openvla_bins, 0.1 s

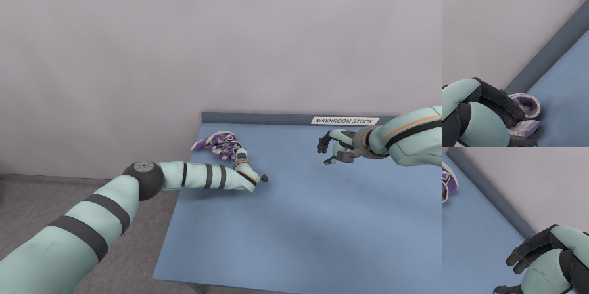R 290 24 411, 2 63 77, 7 -77 63, 26, tips 12 20 105, 18 59 105, 3 59 106. L 87 50 660, -1 25 97, 4 97 -25, 27, tips 13 -20 104, 18 -59 106, 4 -59 105. Base. Head 5 29. Camera 1302, -2 -76 -65

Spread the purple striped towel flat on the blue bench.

128 128 128 128 128 128 84 128 128 128 128 128 128 128 128 128 128 128 128 128 128 128 84 128 128 128 128 128 128 128 128 128 128 128 128 128 128
